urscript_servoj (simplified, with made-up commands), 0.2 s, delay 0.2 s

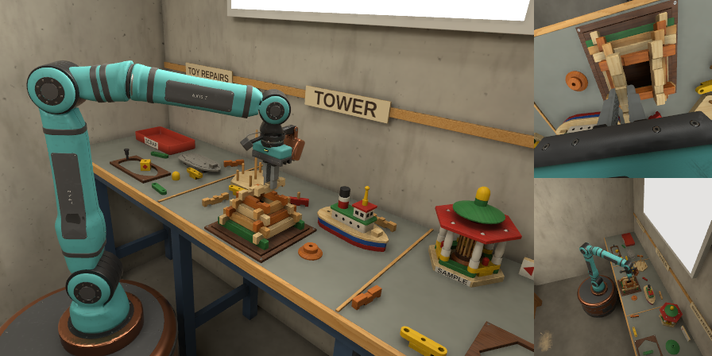R joints 19 -5 104 0 81 -43, 571 -173 171, -1 0 -100, -41 91 0, 15. Base. Camera 155 -1129 636, 36 85 -40, 93 -38 4
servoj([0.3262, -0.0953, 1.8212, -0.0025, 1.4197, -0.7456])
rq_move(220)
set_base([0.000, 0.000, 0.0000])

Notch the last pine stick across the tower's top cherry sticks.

servoj([0.3142, -0.1024, 1.8490, -0.0287, 1.3764, -0.7245])
rq_move(255)
